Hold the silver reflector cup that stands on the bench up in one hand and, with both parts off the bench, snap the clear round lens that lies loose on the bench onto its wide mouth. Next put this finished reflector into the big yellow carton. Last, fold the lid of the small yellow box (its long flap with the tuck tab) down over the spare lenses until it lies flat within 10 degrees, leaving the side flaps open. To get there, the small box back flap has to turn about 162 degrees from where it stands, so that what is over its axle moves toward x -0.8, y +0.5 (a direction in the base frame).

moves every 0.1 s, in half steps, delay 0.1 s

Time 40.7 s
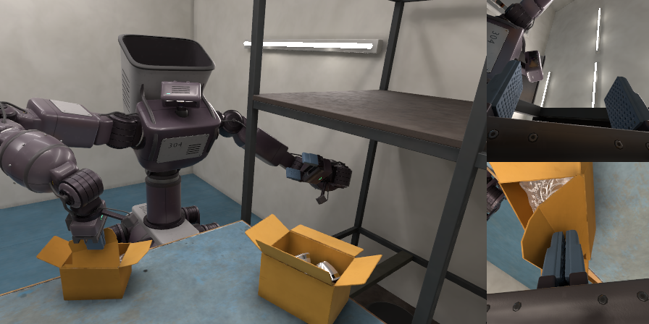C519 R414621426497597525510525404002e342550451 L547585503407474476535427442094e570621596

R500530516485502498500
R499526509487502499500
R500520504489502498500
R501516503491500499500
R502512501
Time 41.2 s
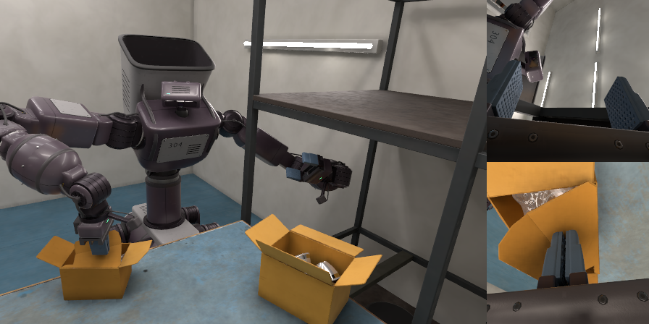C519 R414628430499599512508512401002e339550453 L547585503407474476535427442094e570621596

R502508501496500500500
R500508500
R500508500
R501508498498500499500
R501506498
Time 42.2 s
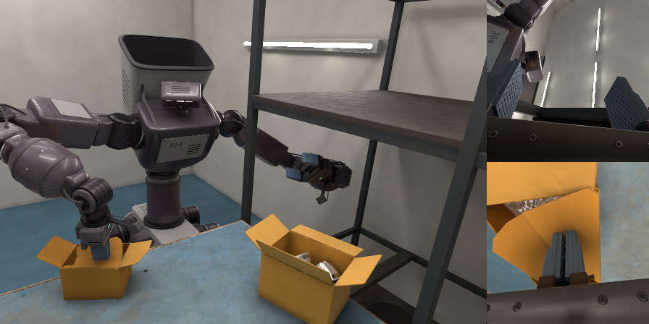C519 R414632430499600508509508401002e340551452 L547585503407474476535427442094e570621596

R500512500
R500516500
R500520500e506500494
Re506500494
hold
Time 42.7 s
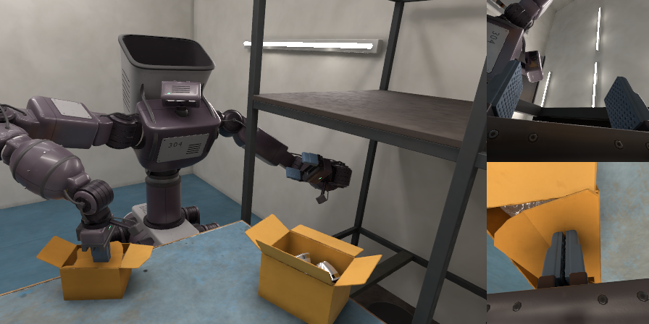C519 R414633430499600506509506401002e340551452 L547585504407474476535427442094e569621596

hold
hold
hold
R500512500
R500506500
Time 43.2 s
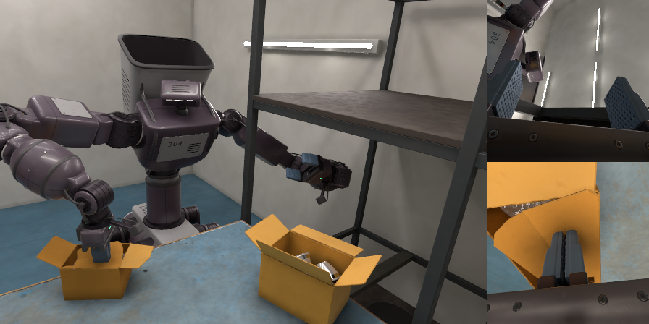C519 R414633430499600506509506401002e340551452 L547585504407474476536427442094e569621596

R500500500
R500496500
R500494500
R500492500
hold
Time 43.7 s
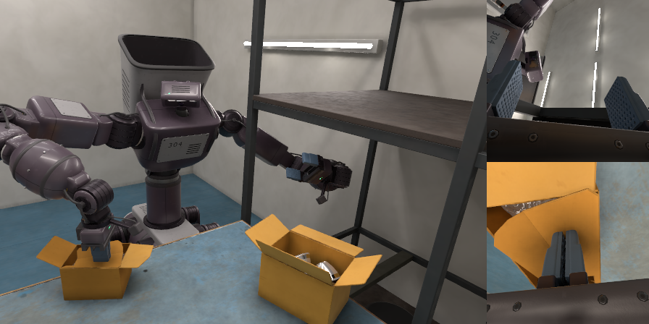C519 R414633430499600507509507401002e340551452 L547585503407474476535427442094e570621596

R500498500
hold
R500500500
hold
R500498500
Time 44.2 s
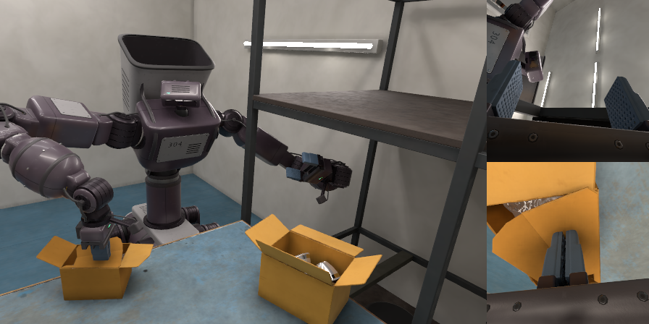C519 R414632430499600507509507401002e340550453 L547585503406474476535427442094e569620596

hold
hold
R500500500
hold
R500498500
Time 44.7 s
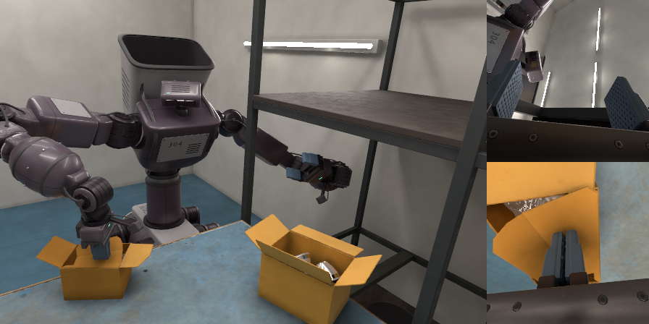C519 R414631430499600507509507401002e340550453 L547585503407474476535427442094e569620596

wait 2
R500500500
hold
R500498500
hold
R500496500
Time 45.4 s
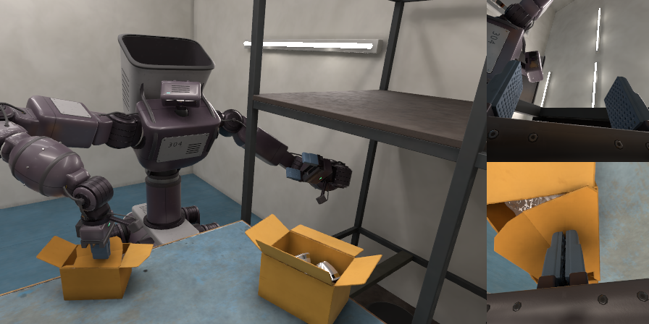C519 R414631430499600507509507401002e339550453 L547585503407474476535427442094e569620596

R500492500
R498482499
R496468500
R491452499500500500540
R480440498500500500540
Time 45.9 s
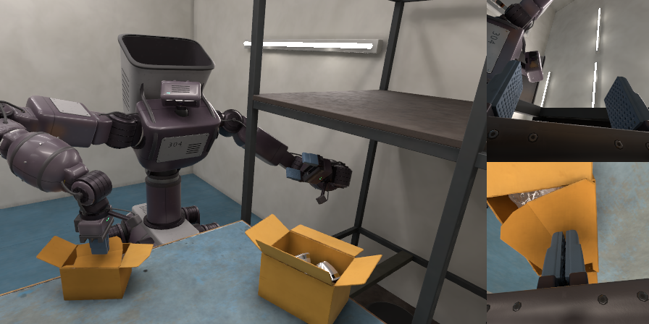C519 R414626430499600507509507401002e338549454 L547585503407474476535427442094e569620596

R470432496500500500540
R460436497500500500540
R455446497500500500540
R458466496500500500540e467500532
R467480497500500500540
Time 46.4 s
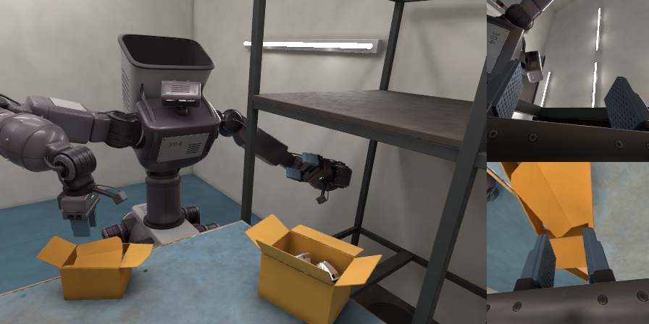C519 R405611429499600507509507401041e330546462 L547585503407474476535427442094e569620596

R483492497500500500540
R492496498500500500532
hold
R500502500
hold
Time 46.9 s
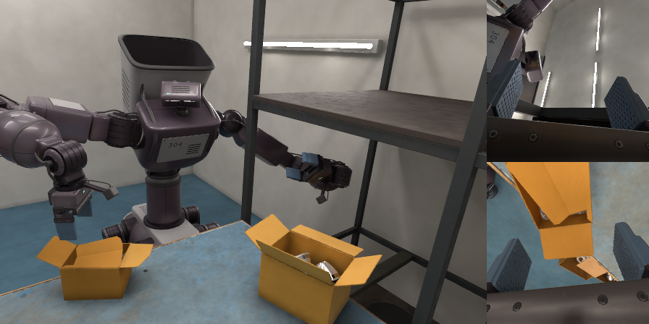C519 R401609428500600507509507401094e327546466 L547585503406474476535427442094e570621596

hold
hold
hold
hold
hold
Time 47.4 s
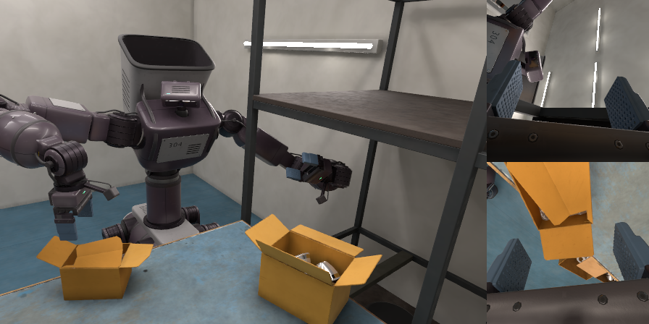C519 R402609429500600507509507401094e327546466 L547585503407474476535427442094e570621596

hold
hold
hold
hold
hold
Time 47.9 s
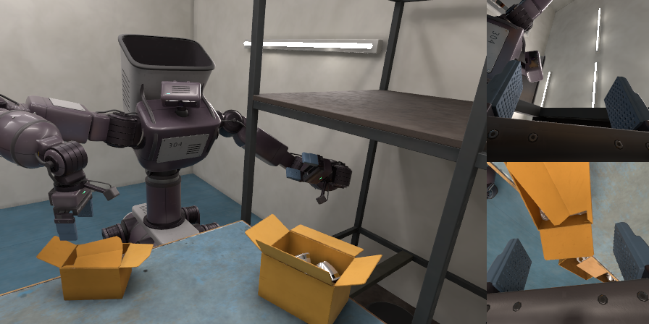C519 R402609429500600507509507401094e327546466 L547585503407474476535427442094e570621596

done
